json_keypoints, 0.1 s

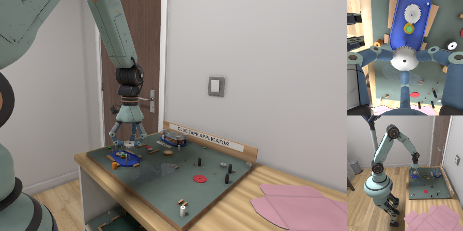R 380 132 92, -1 0 -100, 95 -31 -1, 44, tips 0 -32 133, 27 14 132, -25 14 133. Base. Camera 15 -418 357, 72 66 -23, 68 -73 4
{"arm": {"points": [381.8, 132.4, 211.7, 349.7, 142.1, 92.1, 410.9, 121.8, 91.4], "thumb": [0.0, -31.9, 133.2], "index": [26.6, 14.4, 132.4], "middle": [-24.7, 14.3, 133.1]}, "base": [0.0, 0.0, 0.000]}

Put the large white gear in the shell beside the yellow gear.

{"arm": {"points": [382.5, 138.3, 187.0, 357.3, 146.1, 67.3, 404.6, 130.5, 66.7], "thumb": [0.0, -27.7, 131.2], "index": [22.4, 10.8, 130.4], "middle": [-19.0, 10.5, 130.4]}, "base": [-0.1, 0.0, 0.000]}
